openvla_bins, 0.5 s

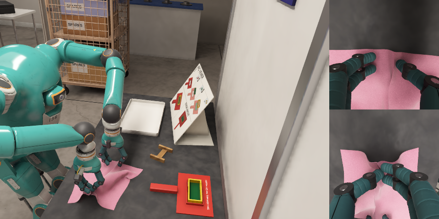R -261 275 928, -6 86 50, -99 -10 6, 0, tips 0 -9 144, 12 3 145, -12 3 145. L -214 219 1112, -7 87 49, 96 19 -21, 33, tips 0 29 146, 12 -22 146, -12 -21 147. Base. Camera 773, 6 -87 -50

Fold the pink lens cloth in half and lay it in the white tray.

128 128 128 128 128 128 0 128 128 128 128 128 128 128 128 128 123 127 129 128 128 128 0 128 101 120 128 142 123 128 142 122 128 128 128
